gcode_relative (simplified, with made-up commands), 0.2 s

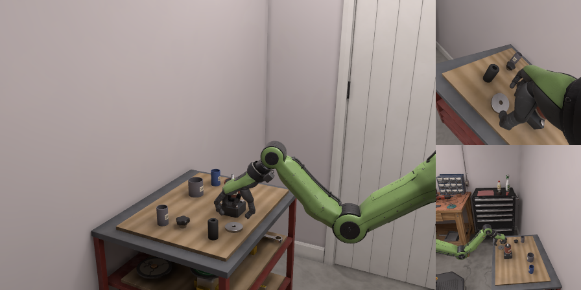R 663 -127 58, 2 0 -100, 100 8 2, 40, tips 15 9 116, 15 85 117, 6 43 74, -10 40 66. Base. Camera 362 970 647, 29 -91 -31, -95 -30 -1

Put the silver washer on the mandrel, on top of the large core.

G91 G1 X0.1 Y0.0 Z-24.7 A0.0 B0.0 C0.0 S40.3
